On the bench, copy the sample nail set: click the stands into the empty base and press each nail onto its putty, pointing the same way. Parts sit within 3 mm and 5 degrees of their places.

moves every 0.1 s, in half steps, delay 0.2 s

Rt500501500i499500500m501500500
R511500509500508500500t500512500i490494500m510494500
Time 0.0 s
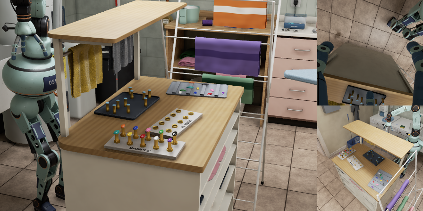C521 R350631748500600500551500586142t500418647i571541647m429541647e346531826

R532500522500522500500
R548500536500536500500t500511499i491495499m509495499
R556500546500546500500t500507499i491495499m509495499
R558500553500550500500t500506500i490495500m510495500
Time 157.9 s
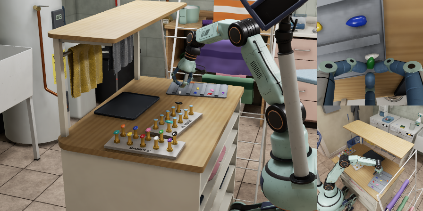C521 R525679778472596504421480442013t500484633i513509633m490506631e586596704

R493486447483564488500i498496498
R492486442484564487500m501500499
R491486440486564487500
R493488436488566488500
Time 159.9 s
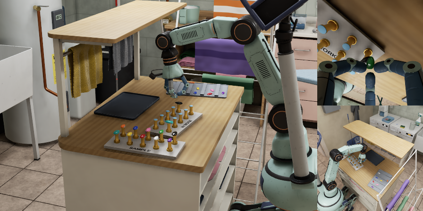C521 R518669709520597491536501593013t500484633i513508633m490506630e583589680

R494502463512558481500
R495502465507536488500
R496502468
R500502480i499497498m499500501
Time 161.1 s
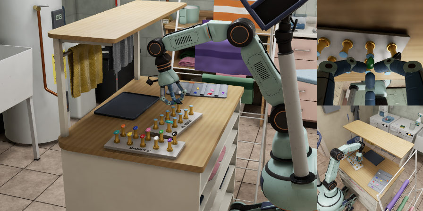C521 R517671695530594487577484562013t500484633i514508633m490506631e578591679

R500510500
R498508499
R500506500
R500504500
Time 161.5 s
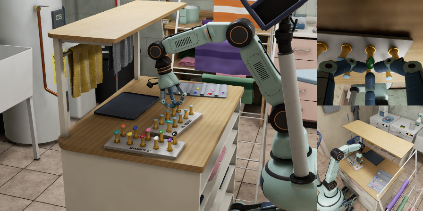C521 R517674695530595487578484561013t500484633i514508633m490506631e578592679

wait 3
Rt500501500i499498500
Rt500500499i500499500
Rt500498500i502501500m498501500
Rt500497500i503502500m497502500
Rt500497500
hold
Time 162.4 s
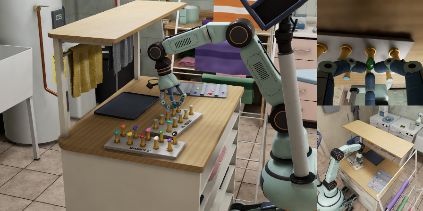C521 R517675695529595487578484561014t500484632i514508632m489506631e578592679

Ri502501501
Rm498501500
R500496500m497501501
R500490500i500499500m497502501
R500482500
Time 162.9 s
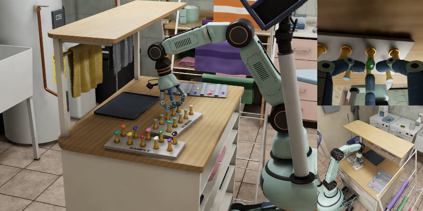C521 R517675695530595487578484561020t500481632i517510632m486508631e578592679

R500478500m499501501
R500482500
hold
R500498500
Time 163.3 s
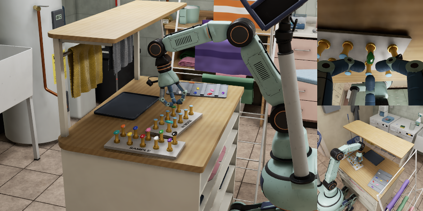C521 R517671695529595487578484561022t500481632i517510632m484509632e579591679

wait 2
R497500501506500511500t500505500i496498500m504497500
R494502504511500524500
R494502504513500530500i496498500m504497500
R494504504514500528500t500504501i496498500m505498500
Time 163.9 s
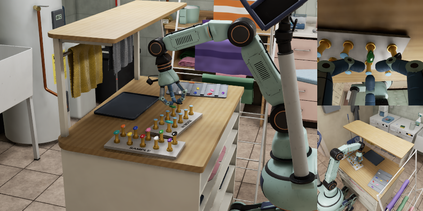C521 R516671695526596488578486561021t500482632i516509632m484509633e581590678

R497508503508500517500i496498500m504498500
R500512500t500504500i496498500
R498514499t500501498i497498498m503498498
R498512499t500500499i500499500m501500500
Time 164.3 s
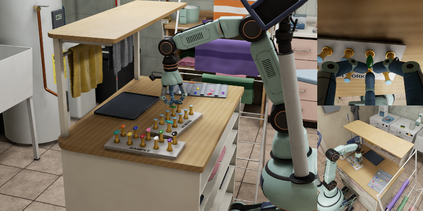C521 R515672696509600496580495560009t500487633i511507633m489506633e589585675

R500510500t500502499i498499498m503498498
R502510501t500504499i495497497m505497497
R502508501t500505498i494497496m506496495
R502508501500500500500m505497497
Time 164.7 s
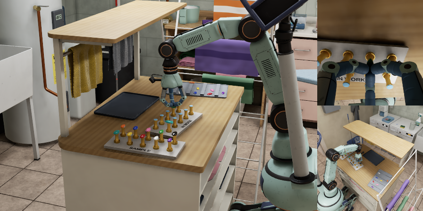C521 R515675696508600496580495560005t500489631i509505631m492505632e589586675

R502508501i497498499m503498498
Rt500502500
Rt500501501m502499499
Ri498499500
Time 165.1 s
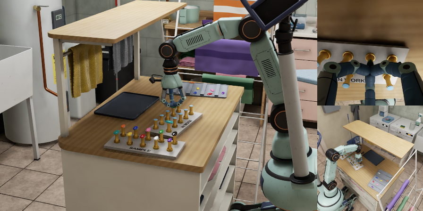C521 R515675696508600497580496560000t500491630i507504630m494503630e589586675

R502506501i499499500
R502500501t500498501i501500500m499501500
R502494501t500494502i506503502m494504501
R500484500t500491502i508505502m491505502
R501476503i508505502m492505502
R506480522499490502500i505503501
R510486543498476504500
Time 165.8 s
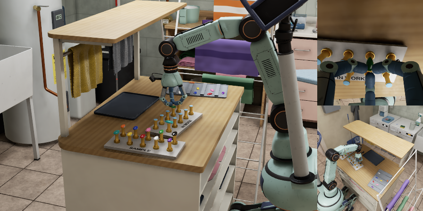C521 R515673696508600496580496560013t500485632i512507632m488507632e589585675

R513492551499456506500
R512496553498440510500
R514500554498434510500
R515500561500432509500
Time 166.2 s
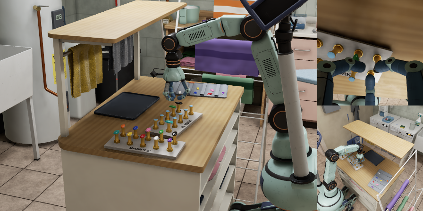C521 R517670705505600497563499578020t500482632i516509632m484509633e591585676

R516500568502430510500
R517502573502430510500
R519504576502430510500
R520504579505430509500
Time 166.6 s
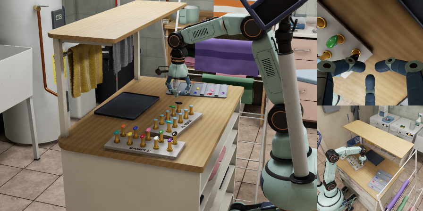C521 R520670719499600498515502599020t500482632i516509632m484509633e593584678

R521504583507430509500
R520506585507430509500
R521506588508430508500
R520506589509432508500
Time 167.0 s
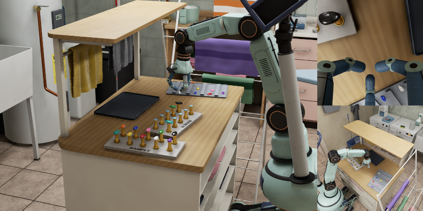C521 R524671737492600499463498593020t500482632i516509632m484509633e592585682

R522508590509430508500
R522508590511430509500
R522508590514432508500
R522508590514432508500
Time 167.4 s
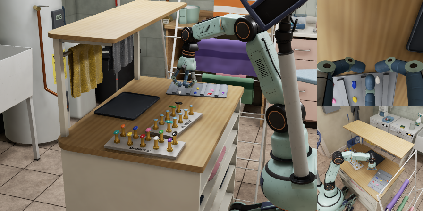C521 R528672757486599499422490562020t500482632i516509632m484509633e589589690

R521510588514430508500
R520510585516430509500
R520508580517432507500
R520508579518432508500
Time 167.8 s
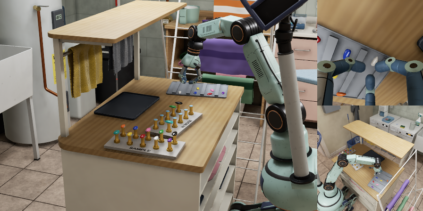C521 R533674776480598500403480513020t500482632i516509632m484509633e588594702

R518510573518434508500
R517510571521432507500
R513510565521434507500
R514510558521434507500
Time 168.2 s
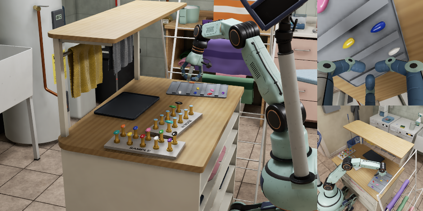C521 R536676791475597500408476468020t500482632i516509632m484509633e588601714

R515508552521440507500
R512508549519448506500
R509508541511468505500
R507510534
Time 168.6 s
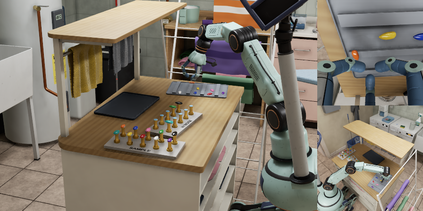C521 R539678806469595502440482422020t500482632i516509632m484509633e590608724

R505506519502500501500
hold
hold
hold
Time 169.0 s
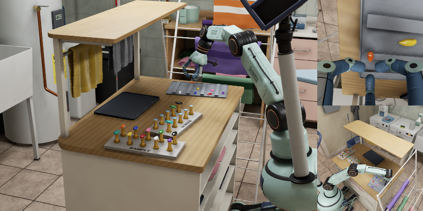C521 R541679812467594502448483416020t500482632i516509632m484509633e591614730

R500512500500498500500
R498522499
R498524499500498500500
R500520500500498500500
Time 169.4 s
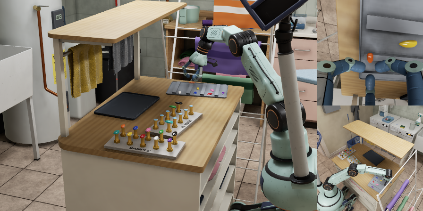C521 R541681812467595501448483416020t500482632i516509632m484509633e591614730

R500516500500498500500
R500512500
hold
R500502500
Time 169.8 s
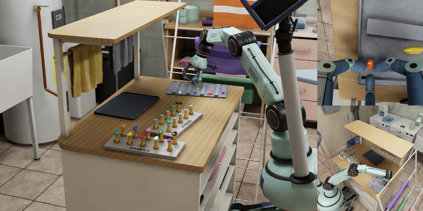C521 R540685812467594501450483415020t500482632i516509632m484509633e590615730

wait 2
Rt500505500i496498500m505497499
hold
Rm504497500
Rt500499500i500499500m500499500
Rt500501498i497497497m502499498
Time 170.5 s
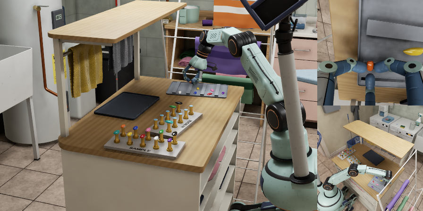C521 R540685812467594501450484415014t500485632i514508632m487507632e590615730

Rt500502498
Rm503499498
Ri497497498
hold
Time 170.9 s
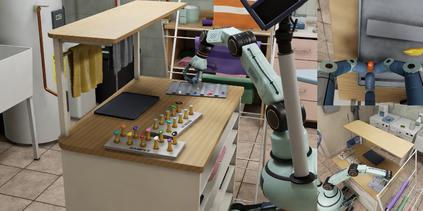C521 R540685812467594501450484415012t500485632i513508632m490506631e590615730

hold
R500498500
R500494500
R500488500
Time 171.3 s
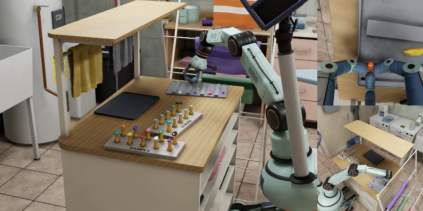C521 R540685812467594501450484415011t500485632i512509632m491505630e590615730

R500482500
R497478488
R490474467t500503499i499496499
R482472442500504500500
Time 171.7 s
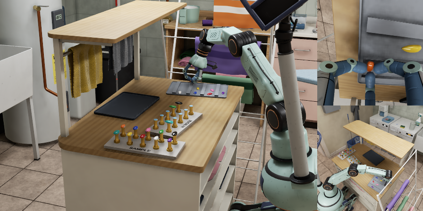C521 R540683812467594501450484415011t500485632i512509632m491505630e590615730

R475474417500508500500
R471478405499510497500
R469482401499512497500
R467484399500512500500
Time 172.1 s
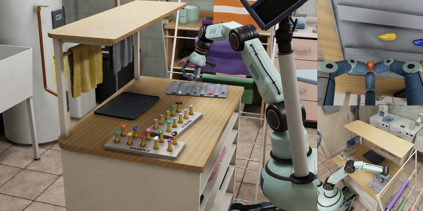C521 R537677800467594502447484417011t500485633i513508633m491505630e590604719

R470484398500510500500
R469486400498508499500
R466488396498508499500
R467490399498508499500
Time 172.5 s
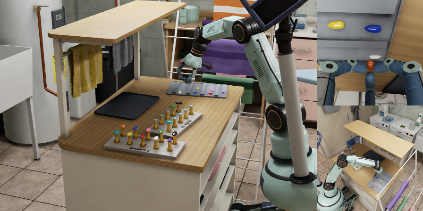C521 R530674778468595506440484422011t500485633i513508633m491505630e590592701

R469490400498508499500
R469490400498506499500
R469490400500506500500
R467492399500508500500
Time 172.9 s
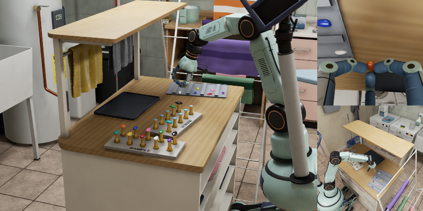C521 R523672755469595507435484426011t500485633i513508633m491505630e594586685

R467492399498508499500
R467492399498506499500
R466494396500506500500
R468494397499508502500
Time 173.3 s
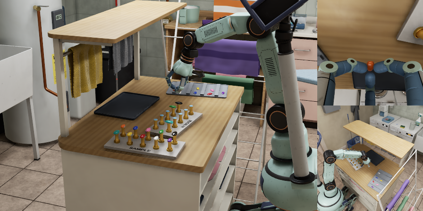C521 R517670732470595509430485430011t500485633i513508633m491505630e599582675

R468494397497508501500
R468496397497508501500
R467498399498508499500
R467498399498510499500
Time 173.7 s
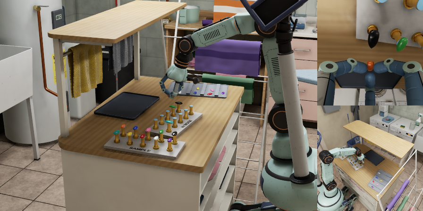C521 R510668709470595511427484434011t500485633i513508633m491505630e604580671

R467498399499510502500
R469500400499510502500
R471502405497510501500
R474502415497510501500
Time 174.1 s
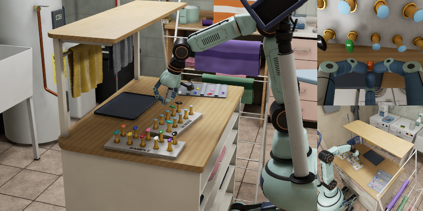C521 R503668687471595514422484439011t500485633i513508633m491505630e603580671

R476504429500508500500
R483506445500504500500
R486508457
R492506473
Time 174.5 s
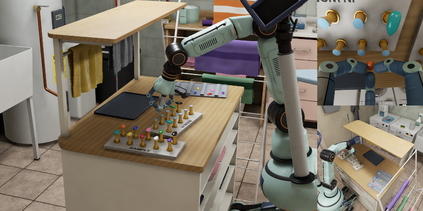C521 R497668669471594516418484445011t500485633i513508633m491505630e597582669

hold
Ri498495497
hold
hold
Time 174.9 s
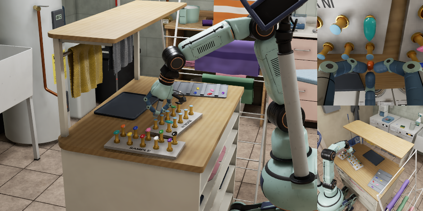C521 R495669662471595516418484446011t500485633i513508633m491505630e594583668

R499510502497494501500
R497520501497488501500
R497520501500488500500
R499518502500492500500
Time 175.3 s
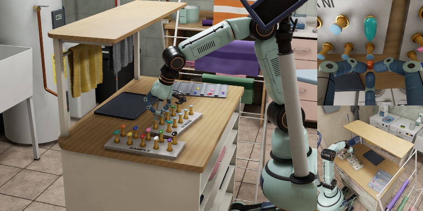C521 R495670662471595514419483444011t500485633i514507633m491505630e594583668

R499514502500496500500
R500508500
R500508500i496497497
R500508500
